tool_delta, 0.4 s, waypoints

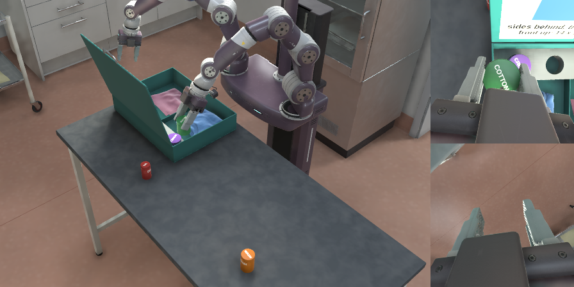R -387 1190 1910, -21 98 -5, -95 -22 -24, 60. L -122 1154 1416, -46 85 -26, -48 1 88, 48. Base. Camera 1317, 0 66 75, 100 0 0

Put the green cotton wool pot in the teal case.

R500500500 L519632528494501508491 B500500500
